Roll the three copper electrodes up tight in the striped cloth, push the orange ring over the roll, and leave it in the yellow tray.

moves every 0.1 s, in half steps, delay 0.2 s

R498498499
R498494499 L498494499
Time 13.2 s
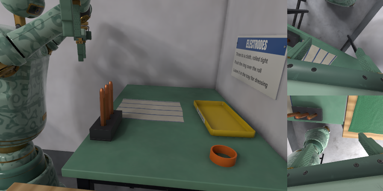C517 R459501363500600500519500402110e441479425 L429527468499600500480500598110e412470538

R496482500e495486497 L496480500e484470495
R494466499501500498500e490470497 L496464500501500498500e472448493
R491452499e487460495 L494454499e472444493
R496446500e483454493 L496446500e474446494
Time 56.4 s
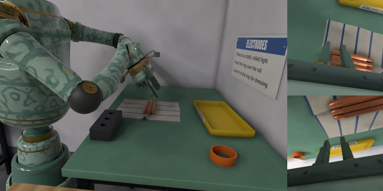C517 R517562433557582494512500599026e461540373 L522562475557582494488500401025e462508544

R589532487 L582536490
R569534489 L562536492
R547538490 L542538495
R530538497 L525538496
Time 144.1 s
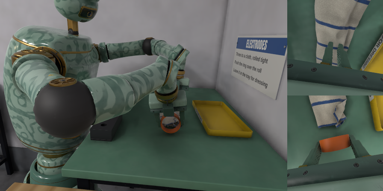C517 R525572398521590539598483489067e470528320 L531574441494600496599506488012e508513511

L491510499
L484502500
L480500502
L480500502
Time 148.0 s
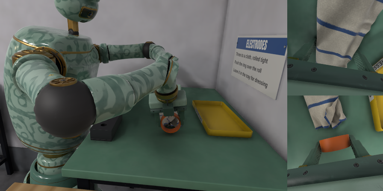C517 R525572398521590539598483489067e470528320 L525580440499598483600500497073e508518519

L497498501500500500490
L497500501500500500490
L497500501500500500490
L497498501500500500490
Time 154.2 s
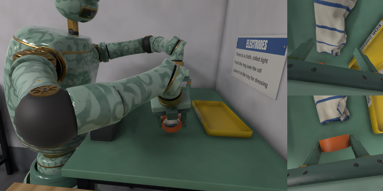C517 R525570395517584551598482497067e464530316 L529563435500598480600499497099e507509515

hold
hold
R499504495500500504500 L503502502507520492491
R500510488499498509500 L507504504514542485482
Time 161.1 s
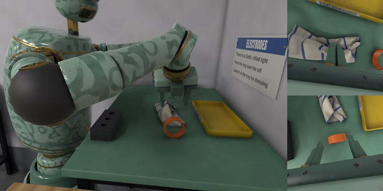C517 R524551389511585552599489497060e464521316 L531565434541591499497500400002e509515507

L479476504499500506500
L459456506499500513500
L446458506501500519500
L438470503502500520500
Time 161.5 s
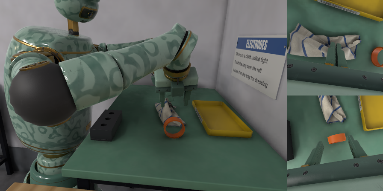C517 R524551389511585552599489497060e464521316 L527560435536593498497499400002e508510508

L432488502501500522500
L424506500500500523500
L428522497501500522500
L435534497501500519500
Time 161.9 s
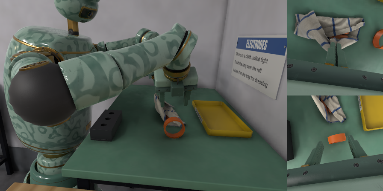C517 R524551389511585552599489497060e464521316 L512557435521598499497500400002e507505508

L444542497501500519500
L448544498500500516500
L455546497499500513500
L465544496500500512500
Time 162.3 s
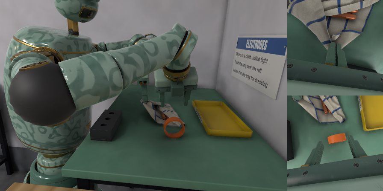C517 R524551389511585552599489497060e464521316 L499566435508600500497500400002e508509506

L473544498501500510500
L478540499500500507500
L487524499500500504500
hold
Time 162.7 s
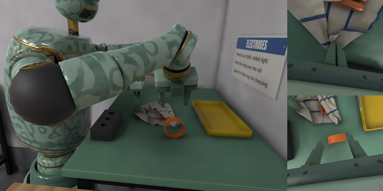C517 R524551389511585552599489497060e464521316 L493576434501600500497500400002e509517504

hold
hold
hold
hold
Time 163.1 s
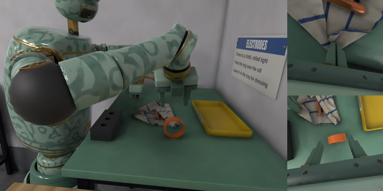C517 R524551389511585552599489497060e464521316 L493577434500600500497500400002e509518504

hold
L496506500
L493512500500500500511
L493508500
hold
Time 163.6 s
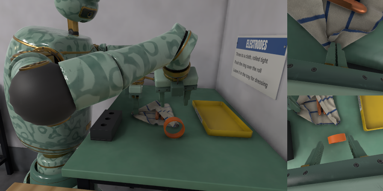C517 R524551389511585552599489497060e464521316 L492579434500600500497500400009e509519504

hold
L500500500500500500513
hold
L500494500
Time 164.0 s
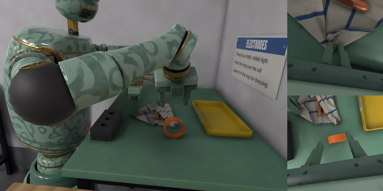C517 R524551389511585552599489497060e464521316 L492579434500600500497500400026e509519504

L502470501
L505450499499502502497
L512458495503514511500
L521478496507526520496
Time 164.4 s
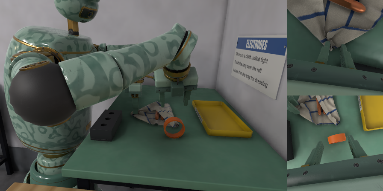C517 R524551389511585552599489497060e464521316 L493573434500600500496500400023e509515504

L525494496510534527500
L527500497511538529497
L528500495511540529500
L528500495510540527496
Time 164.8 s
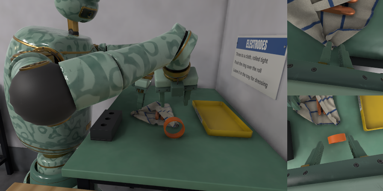C517 R524551389511585552599489497060e464521316 L498570433481598509472503404016e509517500

L527502497510538527500
L525506501510536527500
L520522505507522516500
L513536510
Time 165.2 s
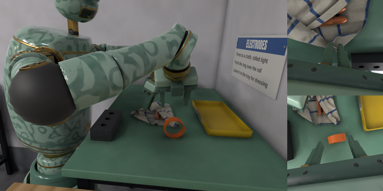C517 R524551389511585551599489497060e464521316 L505571432465591524444500417012e508519490

L504534521
L497524529
L492512537
L485504542
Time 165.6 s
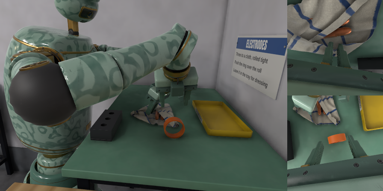C517 R524551389511585552599489497060e464521316 L506578436464590526442500419012e509524492

L480500546
L479498548
L479498548
L477498547
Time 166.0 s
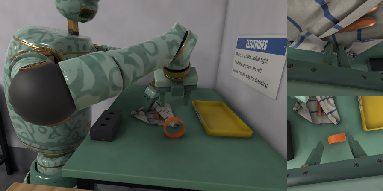C517 R524551389511585552599489497060e464521316 L502579446465590525442500419012e510525503

L473498547
L468498546
L464498546
L463498543
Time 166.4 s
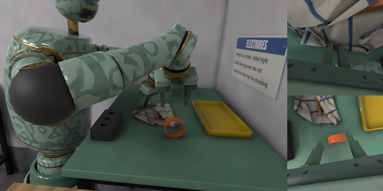C517 R524551389511585552599489497060e464521316 L496579457465590525442500419012e509525515

L468494539498496499500
L476488533496492495506
L488478521494484490500
L498470511492476482505e487486539
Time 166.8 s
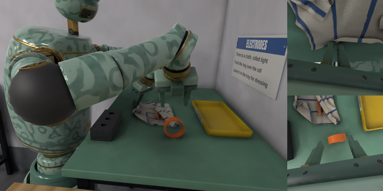C517 R524551389511585552599489497060e464521316 L490577466466591523444500417017e506524525

L504466505491472479500
L506466506490472481504
L512466503489472480500
L522468499490472481500
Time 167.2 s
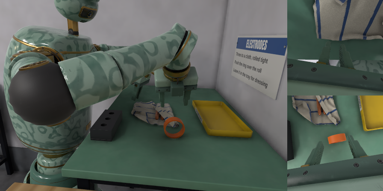C517 R524551389511585552599489497060e464521316 L490570467477597511462501407026e503520534

L540472491493472480500
L558476483496472479500
L568478479498470480500
L565482480497472482500
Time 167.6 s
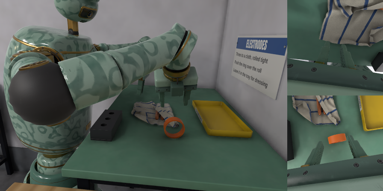C517 R524551389511585552599489497060e464521316 L499564465491600502483500401026e501515536

L539488488498482487500
hold
hold
hold
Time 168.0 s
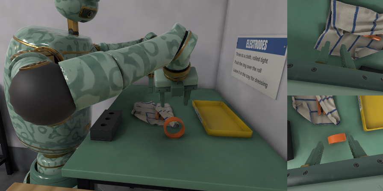C517 R524551389511585552599489497060e464521316 L508562463500600500498500400026e502512534

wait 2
R490502510497478501493 L501500522
R482506519494454499485 L504502544
R480508523495446497500 L505504556
R478508522497446498493 L504504553
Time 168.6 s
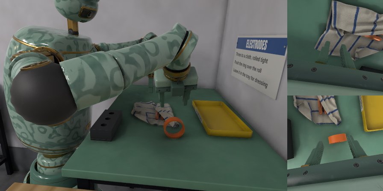C517 R523551390507585552599489504053e466521317 L508562464500600500497500400026e501513536

R478506517497446498500 L503502550
R480506518494446499493 L504502549
R480508518494446499500 L502502532
R480508518495446497492e531492530
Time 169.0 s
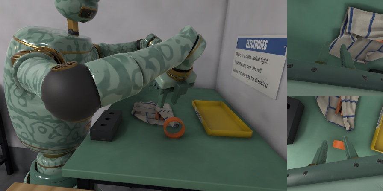C517 R518553394485587546586489549031e475522324 L510563477500600500497500400026e494516549

R482508515497446498500
R483508518496446500496 L498498499
R483512525494446499500
R483516534495446497500e532476544
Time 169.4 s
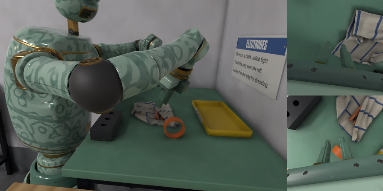C517 R515555398469589533558490581019e483520332 L510563480500600500497500400026e493516550

R485522542495448497500e533464551
R485524549495448497496e537480561
R488526553497446498500
R489528554497446498500
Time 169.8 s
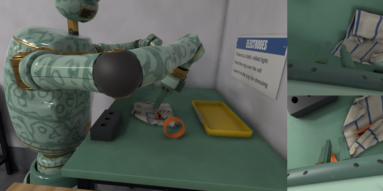C517 R511559407460591514520494598015e491516344 L510563480500600500497500400026e493516550

R489528554495448497500
R490528552495446497497
R493528552497446498500
R492530549497452498500
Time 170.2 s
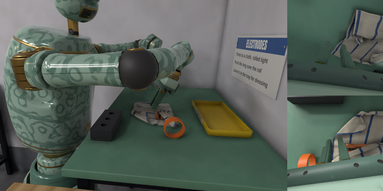C517 R509566419460591493477497597012e498518361 L510563480500600500497500400026e493516550

R493536535497470498500
R494540522499488497500
R491536508
R482528503
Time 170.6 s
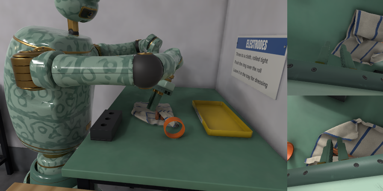C517 R508573428465591479450500586012e501524373 L510563480500600500497500400026e493516550

R470516496
R458504489
R452498484
R450498483
